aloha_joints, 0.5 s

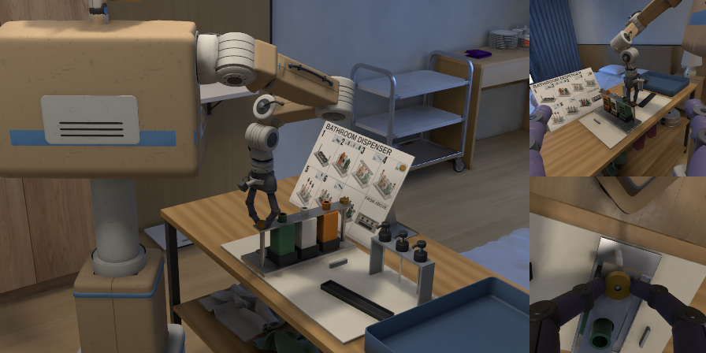R joints 47 56 -81 114 -73 -32 93, 244 -332 981, -1 0 -100, 67 75 0, 21, tips 0 -19 145, 0 19 146. L joints 41 44 -34 81 -76 48 107, 364 152 1260, -13 -99 -7, -99 14 -7, 126, tips 0 75 146, 0 -74 147. Torso joints 751. Base. Camera -1429 -368 1784, 93 2 -37, 2 -100 0
[0.719, 0.760, -0.596, 1.421, -1.334, 0.831, 1.863, 1.00, 0.000, 0.075, 0.146, 0.000, -0.074, 0.147, 0.816, 0.981, -1.407, 1.998, -1.280, -0.558, 1.627, 0.17, 0.000, -0.019, 0.145, 0.000, 0.019, 0.146, 0.751, 0.000, 0.000, 0.000]

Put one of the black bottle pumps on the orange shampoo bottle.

[0.723, 0.758, -0.600, 1.415, -1.335, 0.832, 1.861, 1.00, 0.000, 0.075, 0.146, 0.000, -0.074, 0.147, 0.796, 0.981, -1.382, 1.998, -1.288, -0.565, 1.859, 0.04, 0.000, -0.005, 0.139, 0.000, -0.005, 0.136, 0.751, 0.000, 0.000, 0.000]
